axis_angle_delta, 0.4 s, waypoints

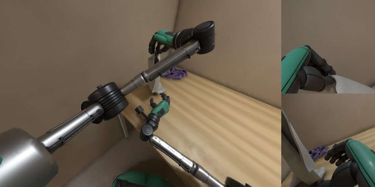R 517 -20 98, 92 22 -32, 33 -87 36, 44, tips 15 17 125, 21 76 126, 4 76 125, -13 77 121, -27 79 109. L 612 9 323, 42 41 -81, -58 -56 -59, 0, tips 12 -39 125, 22 -50 125, 4 -51 127, -13 -47 122, -28 -49 109. Base. Head 9 38. Camera 139 13 499, 70 12 -70, 15 -99 -2

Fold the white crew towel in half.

right position: 0.6 2.3 1.6; rotation: 0.43 -0.11 -0.90 12.1; gripper: 4.4; thumb: 0.0 0.0 0.0; ring: 0.0 0.0 0.0; little: 0.0 0.0 0.0
left position: 0.0 0.0 0.0; thumb: 0.6 -2.4 -1.0; index: -0.2 1.2 -0.5; middle: 0.1 1.0 -0.6; ring: 0.0 -0.1 0.0; little: 0.0 -0.1 0.0
base: 0.0 0.0 0.0
